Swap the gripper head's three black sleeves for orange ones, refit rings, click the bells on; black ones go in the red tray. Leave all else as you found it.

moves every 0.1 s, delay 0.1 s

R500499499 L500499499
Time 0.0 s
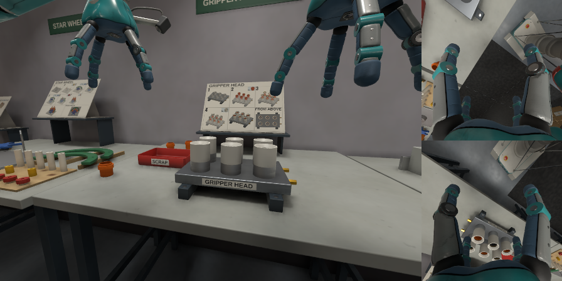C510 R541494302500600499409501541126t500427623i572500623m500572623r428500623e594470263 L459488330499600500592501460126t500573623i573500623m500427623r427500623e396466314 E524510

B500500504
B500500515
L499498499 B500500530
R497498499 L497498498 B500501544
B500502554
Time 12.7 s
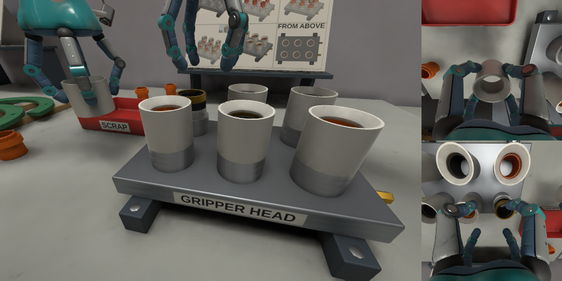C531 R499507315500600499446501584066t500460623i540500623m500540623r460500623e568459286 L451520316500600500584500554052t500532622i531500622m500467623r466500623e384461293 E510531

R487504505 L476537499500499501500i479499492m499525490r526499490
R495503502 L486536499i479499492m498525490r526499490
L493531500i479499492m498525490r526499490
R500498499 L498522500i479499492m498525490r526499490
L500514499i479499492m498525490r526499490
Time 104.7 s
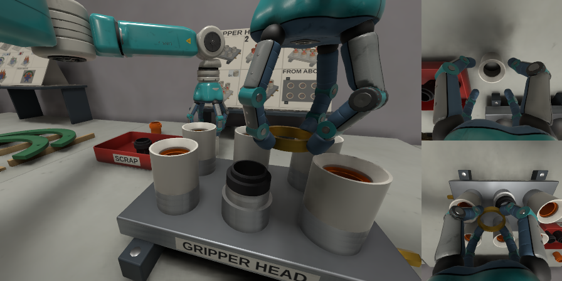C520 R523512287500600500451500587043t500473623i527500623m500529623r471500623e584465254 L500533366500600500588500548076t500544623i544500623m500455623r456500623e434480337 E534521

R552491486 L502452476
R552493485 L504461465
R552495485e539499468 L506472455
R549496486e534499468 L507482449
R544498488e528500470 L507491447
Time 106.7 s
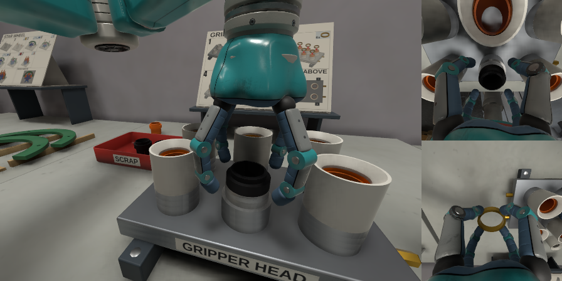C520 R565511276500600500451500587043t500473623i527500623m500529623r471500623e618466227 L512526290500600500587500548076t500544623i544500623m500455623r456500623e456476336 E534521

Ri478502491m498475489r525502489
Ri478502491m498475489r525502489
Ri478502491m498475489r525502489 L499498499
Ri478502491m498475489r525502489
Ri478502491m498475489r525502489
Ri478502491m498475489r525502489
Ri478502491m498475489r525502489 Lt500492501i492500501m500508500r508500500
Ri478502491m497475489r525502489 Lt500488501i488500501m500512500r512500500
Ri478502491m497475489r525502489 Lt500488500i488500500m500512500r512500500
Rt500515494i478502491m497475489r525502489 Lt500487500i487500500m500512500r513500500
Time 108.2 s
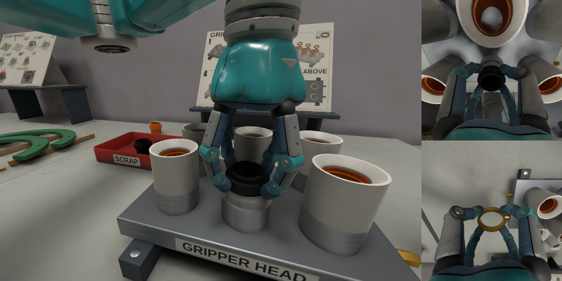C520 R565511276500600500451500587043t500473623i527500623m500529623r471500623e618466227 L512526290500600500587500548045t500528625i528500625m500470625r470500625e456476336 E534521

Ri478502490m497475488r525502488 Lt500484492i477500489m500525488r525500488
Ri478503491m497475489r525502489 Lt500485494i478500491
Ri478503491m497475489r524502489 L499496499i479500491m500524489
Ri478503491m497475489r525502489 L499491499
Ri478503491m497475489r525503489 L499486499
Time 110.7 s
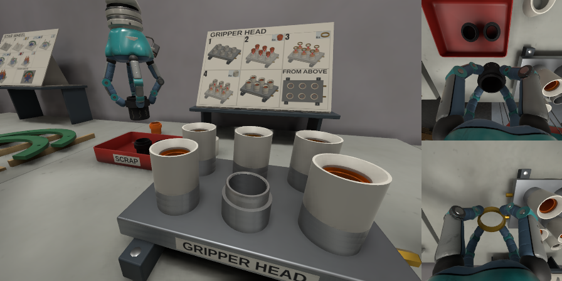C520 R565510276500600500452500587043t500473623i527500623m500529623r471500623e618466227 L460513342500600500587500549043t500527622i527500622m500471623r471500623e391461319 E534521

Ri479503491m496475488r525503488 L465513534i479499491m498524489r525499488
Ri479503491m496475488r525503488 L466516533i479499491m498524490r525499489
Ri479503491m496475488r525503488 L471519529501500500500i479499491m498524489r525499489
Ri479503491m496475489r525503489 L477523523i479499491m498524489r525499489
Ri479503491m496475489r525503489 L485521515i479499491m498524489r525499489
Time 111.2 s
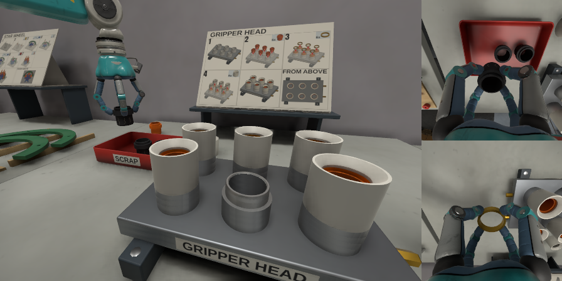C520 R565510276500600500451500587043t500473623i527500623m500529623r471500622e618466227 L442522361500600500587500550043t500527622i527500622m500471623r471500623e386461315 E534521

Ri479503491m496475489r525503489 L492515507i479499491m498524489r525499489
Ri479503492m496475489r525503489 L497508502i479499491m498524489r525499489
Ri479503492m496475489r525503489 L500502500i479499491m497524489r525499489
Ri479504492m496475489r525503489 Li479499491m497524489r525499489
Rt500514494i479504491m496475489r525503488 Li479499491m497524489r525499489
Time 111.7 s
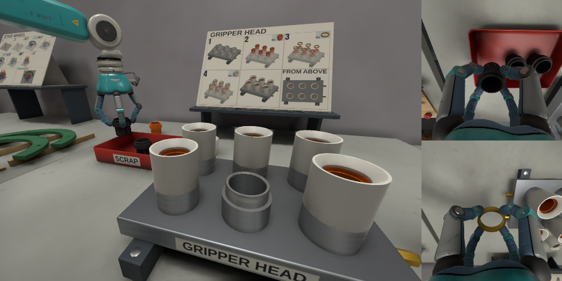C520 R565510276500600500452500587043t500473623i527500623m500529623r471500622e618466227 L437530365500600500587500550043t500527622i527500622m500471623r471500623e386464315 E534521

Ri479504491m496475489r525503488 Li479499491m497524489r525499489
Ri479504491m496475489r525503489 Li479499491m497524489r525499489
Ri479504491m496475488r524503488 Li479499491m497524489r525499489
Ri479504491m496474488r524503488 L499499499i479499491m497524489r525499489
Ri479504491m496474488r525503488 L497500500i479499491m497524489r525499489
Ri479504491m496475488r525503489 L497502501i479499491m497524489r525499489
Ri479504491m496475488r524503489 L498506501i480499491m497524489r525499489
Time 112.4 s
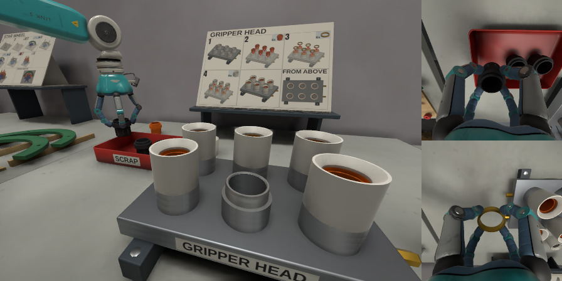C520 R565510276500600500451500587043t500472623i527500623m500529623r471500622e618466227 L437531365500600500587500550043t500527622i527500622m500471623r471500623e386464315 E534521

Ri479504491m496475488r524503489 L499513500i480499491m497524489r525499488
Ri479504491m496475489r524503489 L499519500i480499491m497524489r525499488
Ri479504491m496475489r524503489 L500521500i480499492m496524490r525499489
Ri479504491m496475489r524503489 L500519499i480499492m496524490r525499489
Ri479504491m496475489r524503489 L500515499i480499492m496524490r525499489
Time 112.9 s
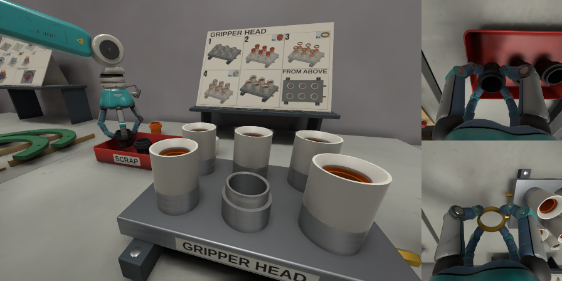C520 R565510276500600500451500587043t500472623i527500623m500528622r471500622e618466227 L437540366500600500587500550043t500527622i527500622m500471623r471500623e387467316 E534521

Ri479504491m496475489r524503489 L499509499i480499491m496524489r525499488
Ri479504491m496475489r524503489 L499504499i480499491m496524489r525499488
Ri479504491m496475489r524503489 Li480499492m496524490r525499489
Ri479504491m496475489r524503489 Li480499492m496524489r525499489
Ri479504491m496475489r524503489 L500498500i480499492m496524489r525499489
Ri479504491m496475489r524503489 Li480499492m496524489r525499489
Ri479504491m496475489r524503489 Lt500492498i489499497m498513496r513499496
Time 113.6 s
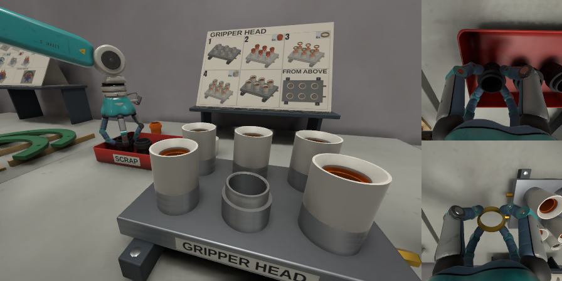C520 R565510276500600500452500587043t500472623i527500623m500528622r471500622e618466227 L437545366500600500587500550043t500527622i527500622m500471623r471500623e387470317 E534521

Ri479504491m496475489r524503489 L500496499t500499500i499500500m500501500r501500500
Ri479504491m496475489r524503489 L500493499t500501500i501500500m500499500r499500500
Ri479504491m496475489r524503489 L500489499t500502500i502500500m500498500r498500500
Ri479504491m496475489r524503489 L499484499t500504500i503500500m500497500r497500500
Ri479504491m496475489r524503489 L499479499t500509500i509500500m500492500r492500500
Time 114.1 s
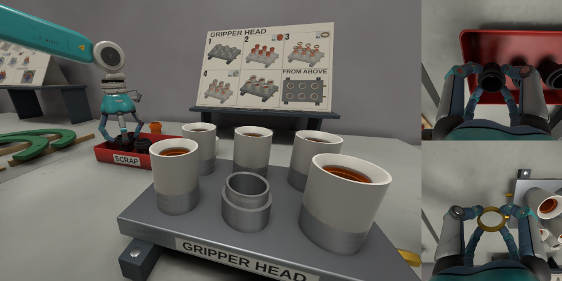C520 R565510276500600500452500587043t500472623i527500623m500528622r471500622e618466227 L437542366500600500587500550048t500529623i529500623m500468623r468500623e387469317 E534521

Ri479504491m496475489r524503490 L501479506501500500500t500509500i510500500m500492500r492500500
Ri479504491m496475489r524503490 L503483519502500500500t500507500i508500500m500494500r494500500
Ri479504491m496475489r524503489 L505488532504500499500e514506513
Ri479504491m496475489r525503489 L506492541505500500500
Ri480504491m496475489r525503489 L507494545505500500500
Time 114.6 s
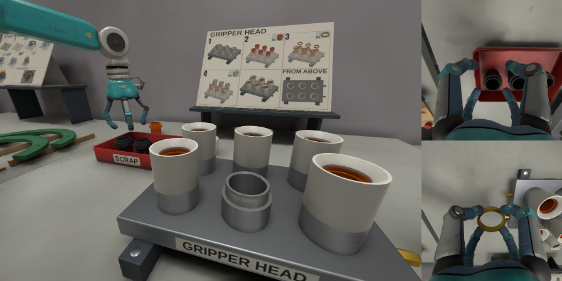C520 R565510276500600500451500587043t500472623i527500623m500528622r471500622e618466227 L438534376500600504587498550065t500539623i539500623m500461623r461500623e390468319 E534521

Ri480503491m495475489r525503489 L507495546505500500500
Ri480503491m495475489r524503489 L507496546505501500500
Ri480503492m495475489r524503490 L507498545505501500500
Ri480503492m495475489r524503490 L507500542505500500500
Ri480503491m495475488r525503489 L506501536505500499500
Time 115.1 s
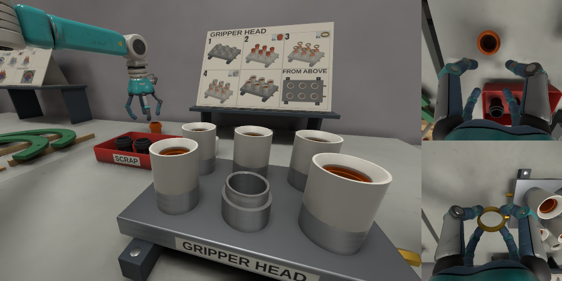C520 R565510276500600500451500587043t500472623i527500623m500528622r471500622e618466227 L442533402500599512587494549065t500539623i539500623m500461623r460500623e406476330 E534521

Ri480503491m495475489r525503489 L504502527504500499500
Ri480503491m495475489r525503489 L502504516503500500500
Ri480503492m495475489r524503490 L500503508
Ri480503492m495475489r524503490
Ri480503491m495475489r525503489
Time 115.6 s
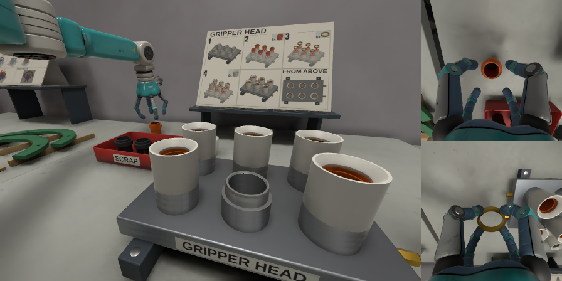C520 R565510276500600500452500587043t500472623i527500623m500528622r471500622e618466227 L444535413501599517587491548065t500539623i539500623m500461623r460500623e420479335 E534521

Ri480503492m495475489r525503489 L500499499
Ri480503491m495475489r525503489
Ri480503492m495475489r525503490
Ri480503492m495475489r525503490
Ri480503492m495475489r525503490 L499498500
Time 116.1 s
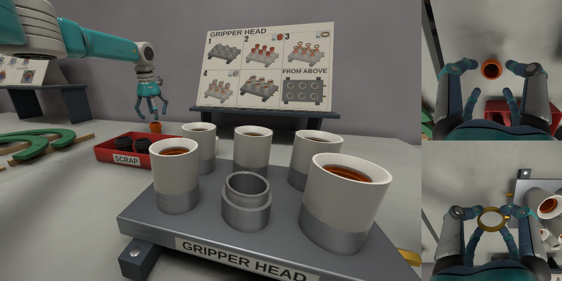C520 R565510276500600500452500587043t500472623i527500623m500528622r471500622e618466227 L444535413501599517587491548065t500539623i539500623m500461623r460500623e420479335 E534521

Ri480503491m495475488r526503488 L498499502
Ri480503491m495475488r526503488 L499504503
Ri480503492m495475489r526503489 L499508501
Ri480503492m495475489r525503489 L499514500
Ri480503492m495475489r525503489 L499519499
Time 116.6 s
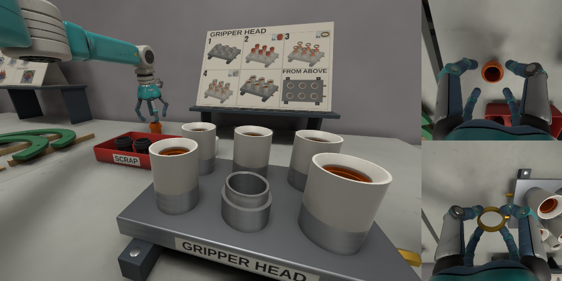C520 R565510276500600500451500587043t500472623i527500623m500528622r471500622e618466227 L444538414501599517587491548065t500539623i539500623m500461623r460500623e422480335 E534521

Ri480503492m495475489r525503489 L500518499
Ri480503492m495475489r525503489 L499512499
Ri480503492m495475489r525503489 L500505500
Ri480503492m495475489r525503489
Ri480503492m495475489r525503489
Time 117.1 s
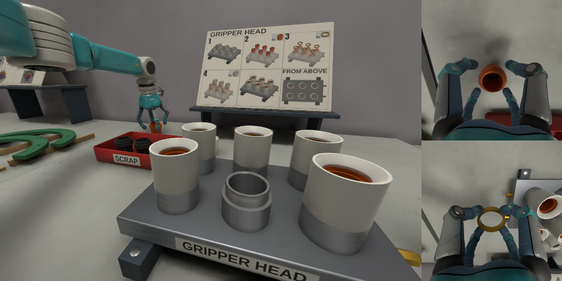C520 R565510276500600500451500587043t500472623i527500623m500528622r471500622e618466227 L444545414501599517587491548065t500539623i539500623m500461623r460500623e424484335 E534521

Ri480503492m495475489r525503489 L499498499
Ri480503492m495475489r525503489
Ri480503492m495475489r525503489
Ri480503492m495475489r525503489
Ri480503492m495475489r525503489 Lt500492500i492500500m500508500r508500500
Ri480503492m495475489r525503489 Lt500488500i488500500m500512500r512500500
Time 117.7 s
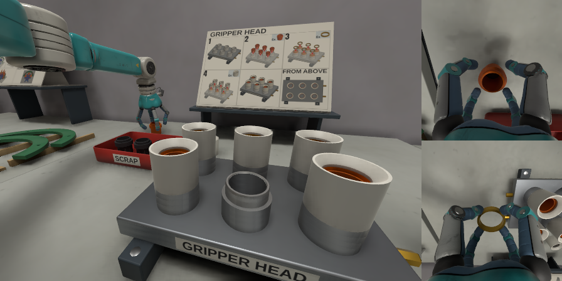C520 R565510276500600500452500587043t500472623i527500623m500528622r471500622e618466227 L444545414501599517587491548065t500539623i539500623m500461623r461500623e423484335 E534521

Ri481503492m494475489r525503489 Lt500488500i488500500m500512500r512500500
Ri481503492m494475489r525503489 Lt500488500i488500500m500512500r512500500
Ri481503492m494475489r526503489 Lt500498499i497500499m500504499r504500499
Ri481503492m494475489r526503489 Lt500492496i488500495m500513495r513500495
Ri481503492m494475489r525503489 Lt500486493i479500491m500522490r522500490
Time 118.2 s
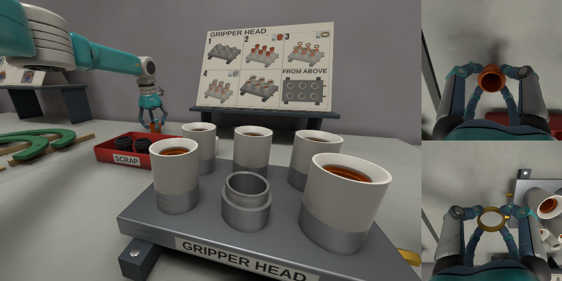C520 R565510276500600500452500587043t500472623i527500623m500528622r471500622e618466227 L444545414501599517587491548045t500529624i529500624m500470624r470500624e423484335 E534521

Ri481503492m494476489r525503489 Lt500483493i477500490m500524489r525500489
Ri481503492m494476489r525503489 Lr524500489
Ri481503492m494475489r526503489 L500496499i478500490
Ri481503492m494475489r526503489 L500494499
Ri481503492m494475489r525503489 L499491499
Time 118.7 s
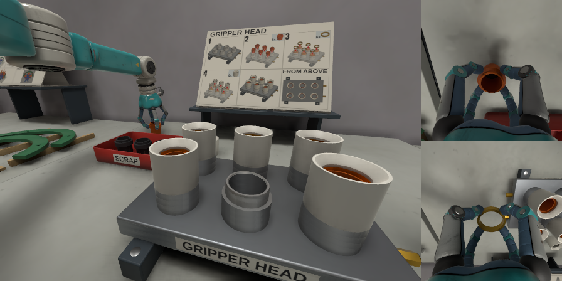C520 R565510276500600500451500587043t500472623i527500623m500528622r471500622e618466227 L444545414501599517587491548043t500528623i528500622m500472623r472500623e423484335 E534521

Ri481503492m494476489r525503489 L502487494
Rt499515494i481503492m494476489r525503488 L508482484
Rt499515494i481503492m494475489r526503488 L514479473
Ri481503492m494475489r525503489 L519477462
Rt499515494i481503492m494476489r524503489 L523478456500500500500
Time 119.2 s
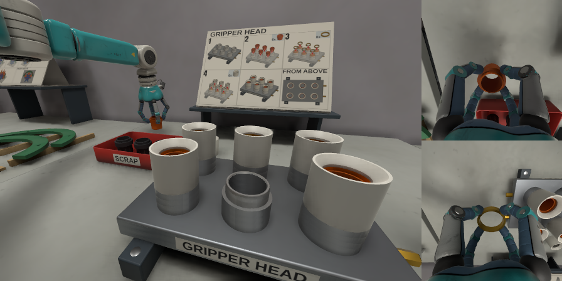C520 R565510276500600500452500587043t500472623i527500623m500528622r471500622e618466227 L449537405501598517587491548043t500528623i528500622m500472623r472500623e415480333 E534521

Rt499515494i481503492m494476489r524503489 L524479454
Rt499515494i481503492m494476489r525503489 L524480454
Rt499515494i481503492m494476489r525503489 L524480454
Rt499515494i481503492m494476489r525503489 L524480454
Rt499515494i481503492m494476489r525503489 L524480454
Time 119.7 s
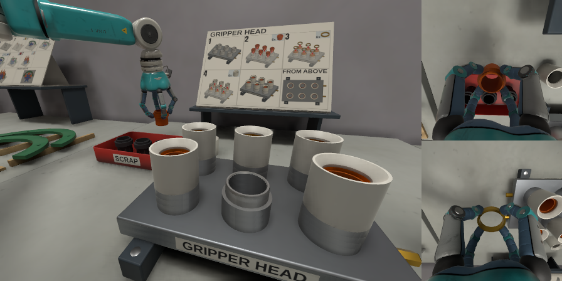C520 R565510276500600500452500587043t500472623i527500623m500528622r471500622e618466227 L462527380501598518587490548043t500528623i528500622m500472623r472500623e403473328 E534521

Rt499515494i481503492m494476489r525503489 L525480455499501501500
Rt499515494i481503492m494476489r525503489 L524480455
Rt499515494i481503492m494476489r525503489 L524480454
Rt499515494i481503492m494476489r525503489 L524481454
Rt499515494i481503492m494476489r525503489 L524481454e517493507
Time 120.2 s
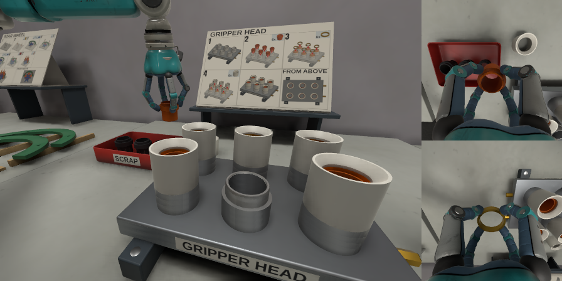C520 R565510276500600500451500587043t500472623i527500623m500528622r471500622e618466227 L475517356501598518587491548043t500528623i528500622m500472623r472500623e404469329 E534521

Rt499515494i481503492m494476489r525503489 L524480455
Rt499515494i481503492m494476489r525503489 L524480455
Rt499515494i481503492m494476489r525503489 L524481454
Rt499515494i481503492m494476489r525503489 L524481454
Rt499515494i481503492m494476489r525503489 L524480454e536483507
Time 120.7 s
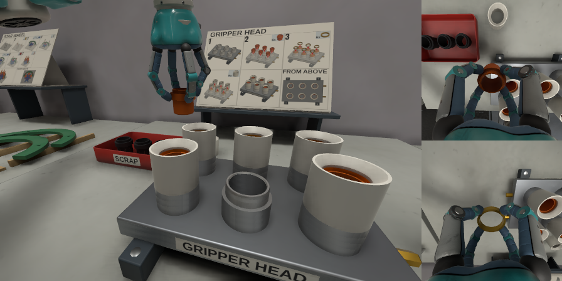C520 R565510276500600500451500587043t500472623i527500623m500528622r471500622e618466227 L489507331501598518587491548043t500528623i528500622m500472623r472500623e416466333 E534521

Rt499515494i481503492m494476489r525503489 L524481455e539474503
Rt499515494i481503492m494476489r525503489 L525481454e541470500
Rt499515494i481503492m494476489r525503489 L525484454e545476498
Rt499515494i481503492m494476489r525503489 L525489453
Rt499515494i481503492m494476489r525503489 L523502455
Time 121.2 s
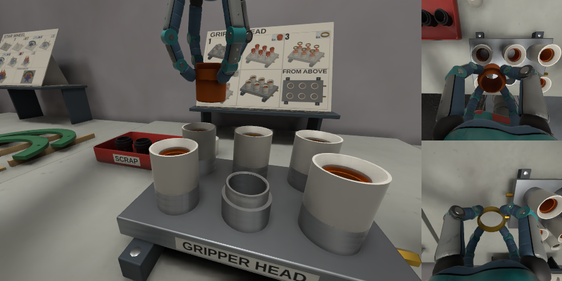C520 R565510276500600500452500587043t500472623i527500623m500528622r471500622e618466227 L503498306501598518587491548043t500528623i528500622m500472623r472500623e439454335 E534521

Rt499515494i481503492m494476489r525503489 L520517461
Rt499515494i481503492m494476489r525503489 L515529471
Rt499515494i481503492m493476489r525503489 L509536483
Rt499515494i481503492m493476489r525503489 L504532492
Rt499515494i481503492m493476489r525503489 L501521497
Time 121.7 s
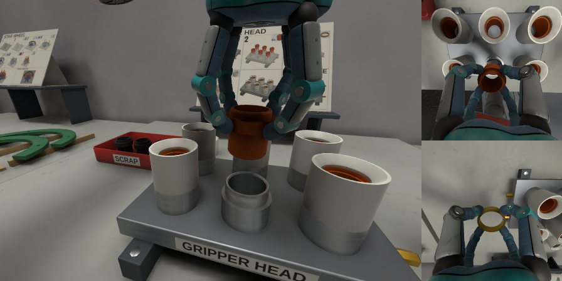C520 R565510276500600500451500587043t500472623i527500623m500528622r471500622e618466227 L511512290501598518587491548043t500528623i528500622m500472623r472500623e460458333 E534521

Rt499515494i481503492m493476489r525503489 L500511498
Rt499515494i481503492m493476489r525503489
Rt499515494i481503492m493476489r525503489 Li479501491m499522490r523501489
Rt499515494i481503492m493476489r525503489
Rt499515494i481503492m493476489r525503489 Li479501491m499522490r523501489
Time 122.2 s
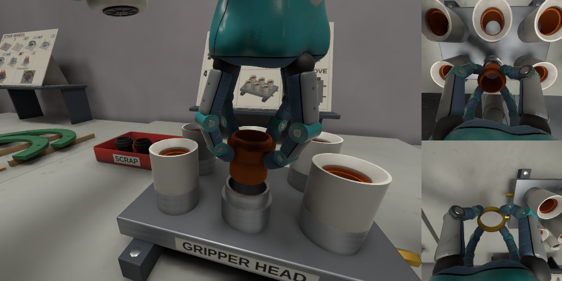C520 R565510276500600500451500587043t500472623i527500623m500528622r471500622e618466227 L512517289501598517587491548043t500528623i528500622m500472622r472500623e462462333 E534521

Rt499515494i481503492m493476489r525503489 Li479501491m499522490r523501490
Rt499515494i481503492m493476489r525503489 Li479501491m499522490r523501490
Rt499515494i482503492m493476489r525503489 Li479501491m499522490r523501490
Rt499515494i482503492m493476489r525503489 Li479501491m499522490r523501490
Rt499515494i481503492m493476489r525503489 L500500500499500500500t500484493i479501491m499522490r523501490
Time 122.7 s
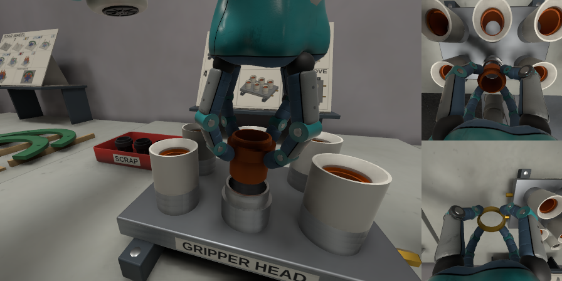C520 R565510276500600500452500587043t500472623i527500623m500528622r471500622e618466227 L512517289501598517587491548043t500528623i528500622m500472622r472500623e462462333 E534521

Rt499515494i481503492m493476489r525503489 L500504501498500500500i479501491m499522490r523501490
Rt499515494i482503492m493476489r525503489 L500505501498499499500i479501491m499522490r523501490
Rt499515494i482503492m493476489r525503489 L499504500i479502491m499522490r523502490
Rt499515494i482503492m493476489r525503489 L499505499500500500500i479502491m499522490r523502490
Rt499515494i482503493m493476489r525503489 L500506499i479502491m499522490r523502490
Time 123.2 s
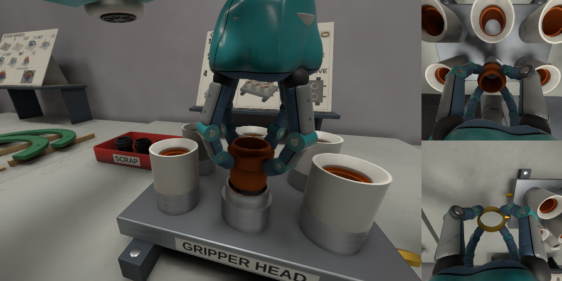C520 R565510276500600500452500587043t500472623i527500622m500528622r471500622e618466227 L512519290502599515587491549043t500528622i528500622m500472622r472500623e461464334 E534521

Rt499515494i482503493m493476489r525503489 L500508499i479502491m499522490r523502490
Rt499515494i482503493m493476489r525503489 L499510500i479502491m499522490r523502490
Rt499515494i482503493m493476489r525503489 L499511500i479502491m499522490r523502490
Rt499515494i482503493m493476489r525503489 L500509500i479502491m499522490r523502490
Rt499515494i482503493m493476489r525503489 L500506500i479502491m499522490r523502490
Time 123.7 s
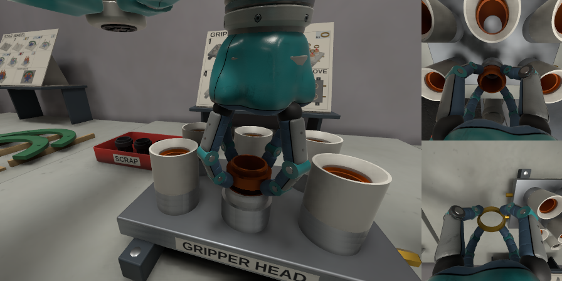C520 R565510276500600500452500587043t500472623i527500622m500528622r471500622e618466227 L512525290502599515587491548043t500528622i528500622m500472622r472500623e461468334 E534521

Rt499515494i482503493m493476489r525503489 Li479502491m499522490r523502490
Rt499515494i482503493m493476489r525503489 Li479502491m499522490r523502490
Rt499515494i482503493m493476489r525503489 Li479502491m499522491r523502490
Rt499515494i482503493m493476489r525503489 Li479502491m499522491r523502490
Rt499515494i482503493m493476489r525503489 Li479502491m499522490r523502490
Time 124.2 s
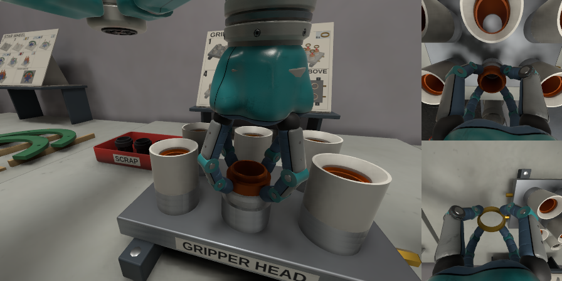C520 R565510276500600500451500587043t500472623i527500622m500528622r471500622e618466227 L512526290502599515587491548043t500528622i528500622m500472622r472500623e461469334 E534521

Rt499515494i482503493m493476489r525503489 Li479502491m499522490r523502490
Rt499515494i482503493m493476489r525503489 Lt500492497i489501496m499512496r512501496
Rt499515494i482503493m493476489r525503489 L500497500t500501500i499500500m500501500r501500500
Rt499515494i482503493m493476489r525503489 L500494500t500501500i501500500m500499500r499500500
Rt499515494i482503493m493476489r525503489 L500490499t500502500i503500500m500498500r498500500
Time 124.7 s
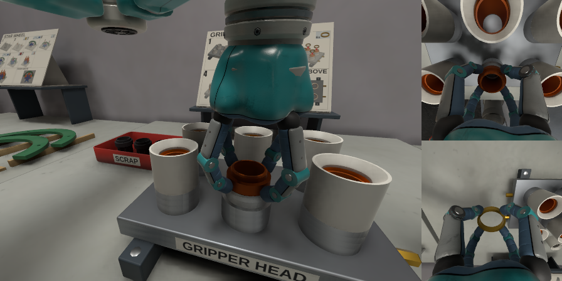C520 R565510276500600500452500587043t500472623i527500622m500528622r471500622e618466227 L512526290501599515587491548045t500529623i529500623m500471623r470500623e461469334 E534521

Rt499515494i482503493m493476489r525503489 L499486499t500503500i503500500m500497500r497500500
Rt499515494i482503493m493476489r525503489 L499482499t500508500i508500500m500492500r492500500
R496497500t499515494i482503493m493476489r525503489 L498477505t500513500i514500500m500486500r487500500
R491494502t499515494i482503493m493476489r525503489 L497472516499500500500m500488500
R480494505t499515494i482503493m493476489r525503489 L494474529t500507500
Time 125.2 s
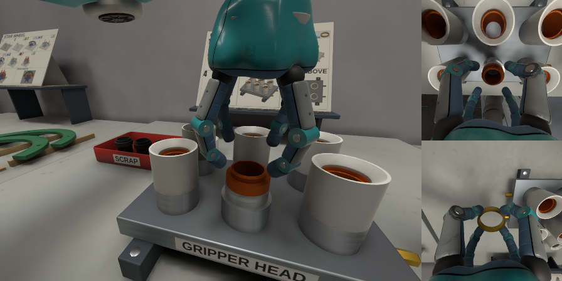C520 R564510276500600500452500587043t500472623i527500622m500528622r471500622e618466228 L511517292502599515587491548065t500540623i539500623m500461623r461500623e459464334 E534521

R467496508t499515494i482503493m493476489r525503489 L492482542499500499500t500503500i504500500
R457499510t499515494i482503493m493476489r525503489 L491491550
R452501512t499515494i482503493m493476489r525503489 L491497552499500499500e462501502
R451502512t499515494i482503493m493476489r525503489 L491500552
R450504512t499515494i482503493m493476489r525503489 L491501552499500500500
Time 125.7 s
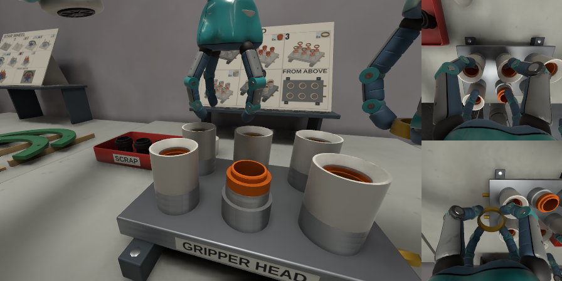C520 R544510282500600500451500587043t500472623i527500622m500528622r471500622e606464241 L508511317503599512587492549075t500544623i544500623m500456623r456500623e440462336 E534521

R450505512t499515494i483503493m493476489r525503489 L492501552499501499500
R451507512t499515494i483503494m493476490r525503489 L492502552499501499500
R455509510500500501500t499515494i483503494m492476490r525503489 L491504551499500499500
R462512509t499515494i483503494m492476490r525503489 L491508551
R473513506t499515494i482503493m493476489r526503488 L492515548500500499500
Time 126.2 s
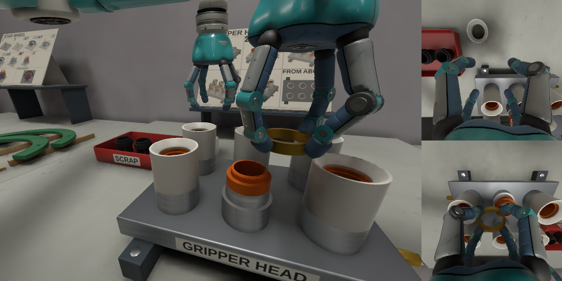C520 R518515288500600499451501587043t500472623i528500623m500528622r471500622e584466254 L503514346504599510587492548075t500544623i544500623m500456623r456500623e429465336 E534521

R485511503t499515494i482503493m493476489r526503488 L493523544499500499500
R494507501t499515494i482503493m493476489r526503488 L495530534
Rt499515494i482503493m493476489r525503488 L497534522
Rt499515494i482503493m492476489r525503489 L498530512500500500500
Rt499515494i482503493m492476489r525503489 L499520504
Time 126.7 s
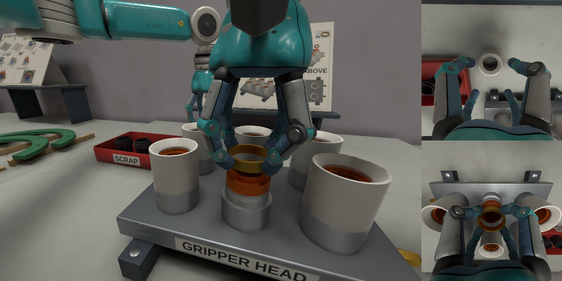C520 R512520290500600500452500587043t500472623i528500623m500529622r471500622e576468257 L500530365504600508587493548075t500544623i544500623m500456623r456500623e429472337 E534521

Rt499515494i482503493m492476489r525503489 L499510501500500499500
Rt499515494i482503493m492476489r525503489
Rt499515494i482503493m492476489r525503489 L499499499
Rt499515494i482503493m492476489r525503489
Rt499515494i482503493m492476489r525503489
Rt499515494i482503493m492476489r525503489 L500498499
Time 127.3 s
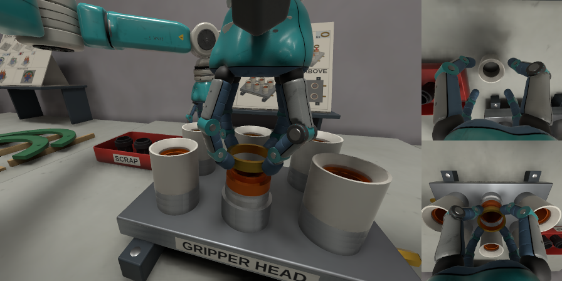C520 R512520290500600500451500587043t500472623i528500623m500529622r471500622e577468257 L500535366505600507587492548075t500544623i544500623m500456623r456500623e429476337 E534521

Rt499515494i482503493m492476489r525503489
R500499499t499515494i482503493m492476489r525503489 L500501499
R500501498t499515494i482503493m492476489r525503489 L499507499
R500503498t499515494i482503493m492476489r525503489 L499513499
R499503499t499515494i482503493m492476489r525503489 L500518500
R499503500t499515494i482503493m492476489r525503489 L500519500
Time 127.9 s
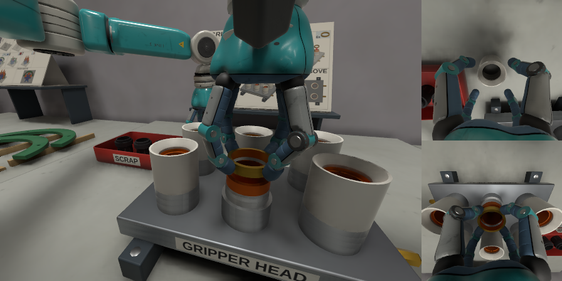C520 R512521290500600500451500587043t500472623i528500623m500528622r471500622e577469257 L500539366505600507587492548075t500544623i544500623m500456623r456500623e429477337 E534521

R500503499t499515494i482503493m492476489r525503489 L499518499
R500502499t499515494i482503493m492476489r525503489 L499514499
R500502499t499515494i482503493m492476489r525503489 L500508500
Rt499515494i482503493m492476489r525503489 L500503500
Rt499515494i482503493m492476489r525503489 L500500499
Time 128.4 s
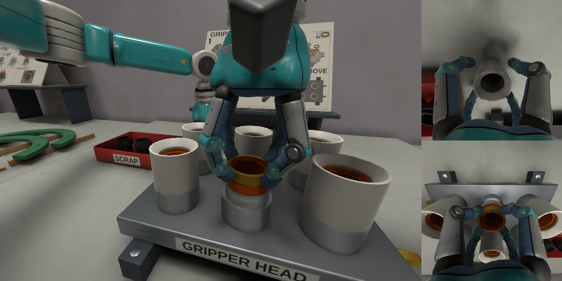C520 R512523290500600500451500587043t500472623i528500623m500529622r471500622e577471257 L500548366505600507587492548075t500544623i544500623m500456623r456500623e430482337 E534521

Rt499515494i482503493m492476489r525503489
Rt499515494i482503493m492476489r525503489
Rt499515494i482503493m492476489r525503489
Rt499515494i482503493m492476489r525503489
Rt499515494i482503493m492476489r525503489
Rt500508498i491502498m497487496r513502496 Lt500492500i492500500m500508500r508500500
Rt500499500i499500500m500499500r501500500 Lt500488500i488500500m500512500r512500500
Rt500498500i501500500m500501500r499500500 Lt500488500i488500500m500512500r512500500
Rt500497500i503500500m500502500r498500500 Lt500488500i488500500m500512500r512500500
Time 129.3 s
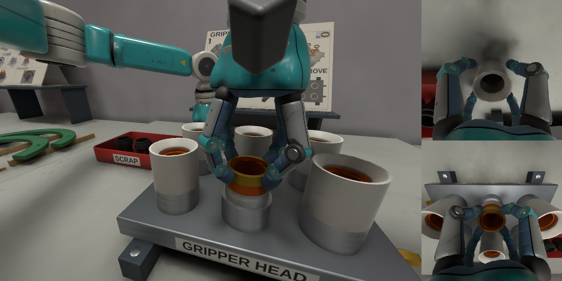C520 R512523290500600500451500587044t500471623i528500623m500529623r470500622e577471257 L500548366505600507587492548064t500538623i539500623m500461623r461500623e430482337 E534521

Rt500497500i504500500m500503500r497500500 Lt500497500i497500500m500503500r503500500
Rt500492500i509500500m500508500r492500500 Lt500494498i491500497m500510497r510500497
Rt500492500i509500500m500509500r491500500 Lt500487495i481500493m500520493r520500493
Rm500507500r494500500 Lt500483493i476500490m500526490r525500490
Rt500497500m500503500
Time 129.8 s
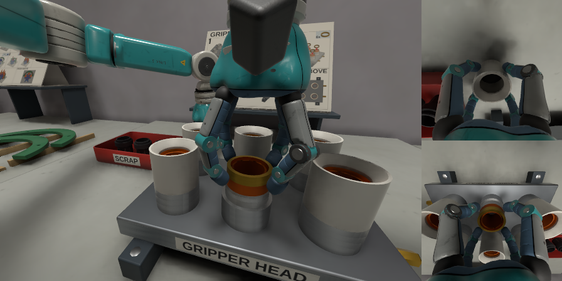C520 R512523290500600500451500587059t500463623i536500623m500536623r463500623e577471257 L500548366505600507587492548053t500533623i533500623m500466623r467500623e430482336 E534521

Rm500501500 Li477500492
Li478500492
L499496499
R499495499 L499494499
R499492499 L500491499
R500488499 L500483499
